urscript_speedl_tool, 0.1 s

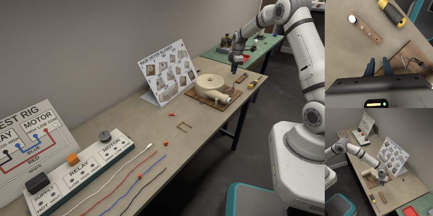R 419 609 1059, -1 100 0, 2 0 -100, 22. Base. Camera 701, -5 64 77, 100 8 0

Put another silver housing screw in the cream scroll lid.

speedl(in_tool([0.126, -0.078, 0.050, 0.03, 0.07, 1.16]), a=5)
rq_move(204)
set_base([0.000, 0.000, 0.00])
